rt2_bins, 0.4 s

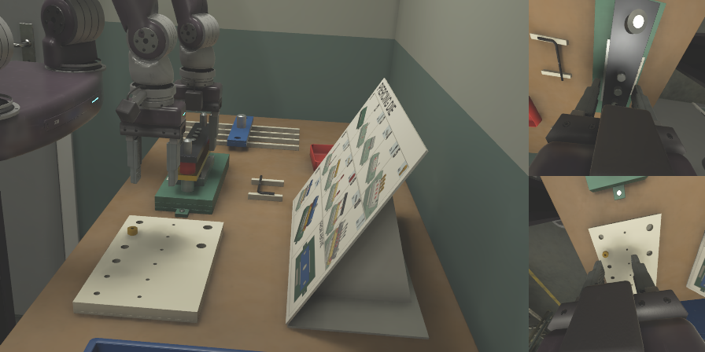R 352 -178 120, 0 0 -100, 100 7 0, 51. L 360 78 97, -1 0 -100, -100 -6 1, 58. Base. Camera 632 -1059 482, -10 93 -36, 99 13 5

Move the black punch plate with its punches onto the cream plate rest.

0 128 128 128 128 128 128 118 129 128 128 128 128 128 207 128 128 128
